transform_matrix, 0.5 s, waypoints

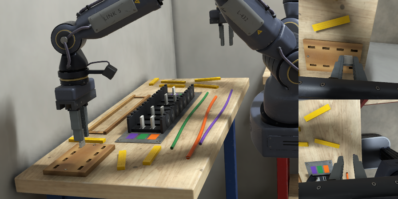R 297 -359 172, 0 -1 -100, -100 2 0, 20. L 524 440 89, 0 0 -100, 1 100 0, 19. Base. Camera 42 1360 421, 31 -92 -25, -95 -30 -8
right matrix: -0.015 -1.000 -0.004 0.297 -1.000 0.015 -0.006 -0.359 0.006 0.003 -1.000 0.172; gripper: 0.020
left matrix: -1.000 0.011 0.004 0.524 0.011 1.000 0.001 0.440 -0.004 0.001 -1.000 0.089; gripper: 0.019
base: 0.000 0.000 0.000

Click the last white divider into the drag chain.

right matrix: -0.015 -1.000 -0.003 0.297 -1.000 0.015 -0.005 -0.360 0.005 0.003 -1.000 0.172
left matrix: -0.999 0.010 0.035 0.496 0.011 1.000 0.021 0.247 -0.034 0.021 -0.999 0.106; gripper: 0.000
